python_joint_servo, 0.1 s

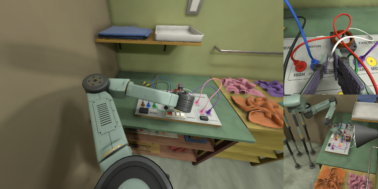R joints -23 101 91 135 135 82 -96, 639 -319 62, 70 -33 -63, -41 -91 2, 12. Torso joints 559. Base. Camera 237 -15 514, 72 -13 -69, -18 -98 0
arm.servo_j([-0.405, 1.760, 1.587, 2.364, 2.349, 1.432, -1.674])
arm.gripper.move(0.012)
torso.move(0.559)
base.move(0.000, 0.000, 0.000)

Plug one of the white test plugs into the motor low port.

arm.servo_j([-0.401, 1.749, 1.609, 2.360, 2.366, 1.428, -1.678])
arm.gripper.move(0.007)
